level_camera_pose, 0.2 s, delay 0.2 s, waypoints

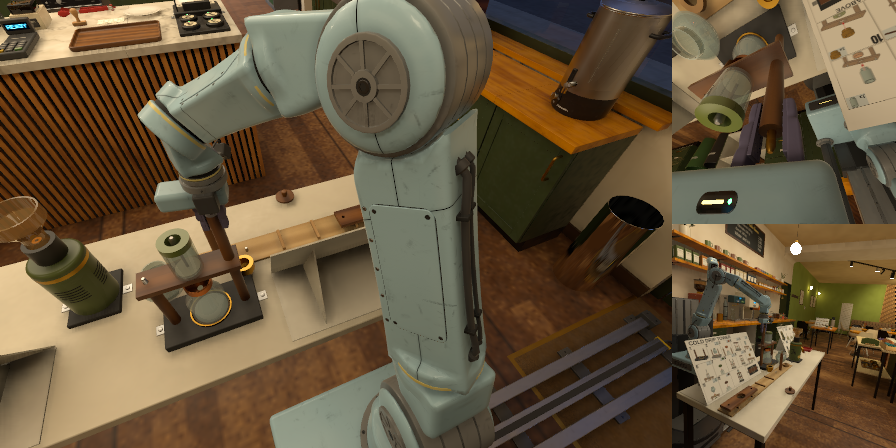R -204 421 390, 0 100 -1, 98 0 19, 20. Base. Camera 697, 0 74 67, 100 0 0
R449605348500600499598500519020 B500500500

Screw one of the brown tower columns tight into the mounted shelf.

R449605347500600499599500483000
